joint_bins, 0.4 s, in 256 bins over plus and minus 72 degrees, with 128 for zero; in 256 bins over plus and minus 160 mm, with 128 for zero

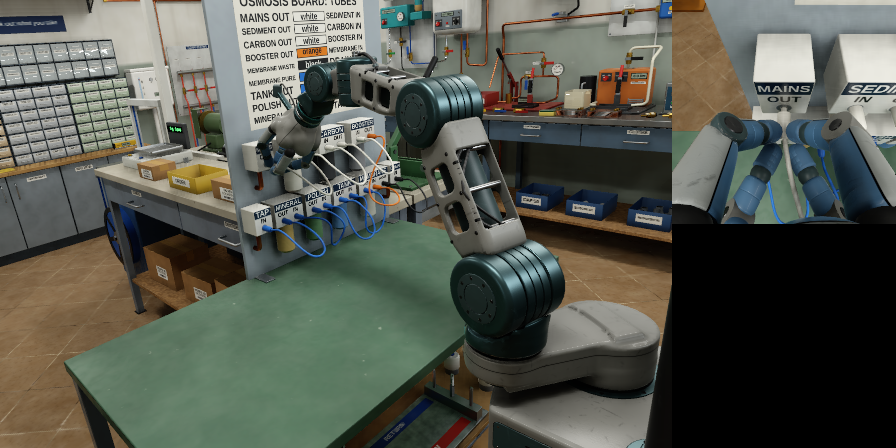R joints -55 71 22 67 -15 43 135, 752 31 300, 73 -2 -68, -50 -70 -52, 14, tips 0 -16 158, 16 0 158, 0 17 157, -16 0 157. Torso joints 580. Base. Camera -109 712 538, 67 -66 -34, -72 -69 -8

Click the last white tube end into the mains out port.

128 128 128 128 128 128 128 0 128 127 128 129 128 128 128 123 128 133 128 128 128 128 128 128
